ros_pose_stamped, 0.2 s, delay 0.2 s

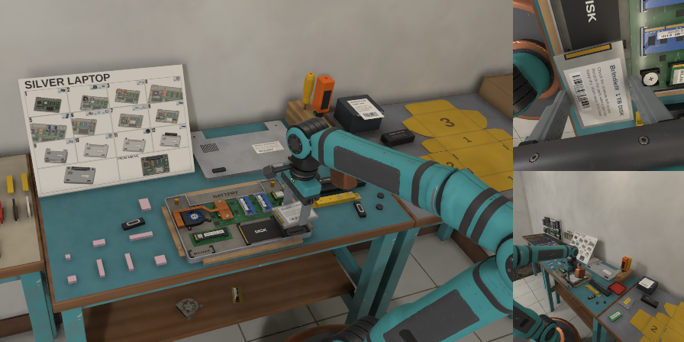R 368 43 66, 0 -1 -100, 100 -6 0, 69. Camera -431 733 994, 65 -45 -62, -50 -86 11
pose: {position: {x: 0.3681, y: 0.0428, z: 0.0663}, orientation: {x: 0.728, y: 0.686, z: -0.003, w: 0.004}}
gripper: {position: 0.0690}

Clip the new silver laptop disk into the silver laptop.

pose: {position: {x: 0.3841, y: 0.1273, z: 0.0501}, orientation: {x: 0.752, y: 0.659, z: 0.002, w: 0.000}}
gripper: {position: 0.0542}
